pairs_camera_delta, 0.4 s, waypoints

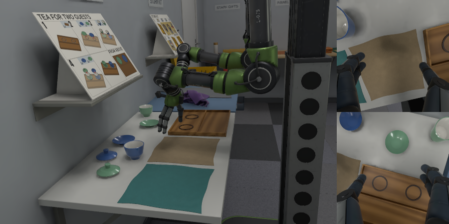R 22 -75 1473, -30 92 25, -9 -28 95, 120, tips 0 -69 146, 12 68 147, -12 68 147. L 14 50 1222, -7 92 39, 57 -28 77, 119, tips 0 69 146, 12 -68 147, -12 -68 147. Base. Camera 511, -7 -95 -29

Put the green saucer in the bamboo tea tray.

R: position x=-113 y=+99 z=+41 rotation rx=+2.2 ry=+20.1 rz=+4.0 thumb thumb_x=+0 thumb_y=+0 thumb_z=+0 index index_x=+0 index_y=+0 index_z=+0 middle middle_x=+0 middle_y=+0 middle_z=+0 | L: position x=+0 y=+15 z=+4 rotation rx=+0.1 ry=-0.1 rz=+0.1 grip=+1 thumb thumb_x=+0 thumb_y=+0 thumb_z=+0 index index_x=+0 index_y=+0 index_z=+0 middle middle_x=+0 middle_y=+0 middle_z=+0 | base forward=+0 left=+0 turn_left=+0.0
